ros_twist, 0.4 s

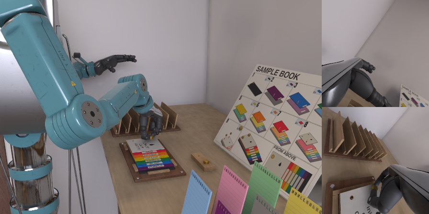R 380 -31 27, -1 0 -100, 78 62 -1, 4, tips 18 33 106, 18 59 107, 7 44 63. L 347 293 241, 54 -84 -6, -80 -49 -34, 96, tips 15 12 123, 21 -106 124, 4 -106 125. Base. Camera 151 -943 384, 27 93 -25, 96 -28 -1

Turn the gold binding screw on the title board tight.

right_twist: {linear: {x: 0.000, y: -0.003, z: 0.003}, angular: {x: 0.01, y: -0.01, z: -0.65}}
right_gripper: {position: 0.000}
right_thumb: {thumb_x: 0.000, thumb_y: 0.000, thumb_z: 0.000}
right_index: {index_x: 0.000, index_y: 0.000, index_z: 0.000}
right_middle: {middle_x: 0.000, middle_y: 0.000, middle_z: 0.000}
left_twist: {linear: {x: 0.000, y: 0.000, z: 0.000}, angular: {x: 0.00, y: 0.00, z: 0.00}}
left_gripper: {position: 0.096}
left_thumb: {thumb_x: 0.000, thumb_y: 0.000, thumb_z: 0.000}
left_index: {index_x: 0.000, index_y: 0.000, index_z: 0.000}
left_middle: {middle_x: 0.000, middle_y: 0.000, middle_z: 0.000}
cmd_vel: {linear: {x: 0.000, y: 0.000}, angular: {z: 0.000}}
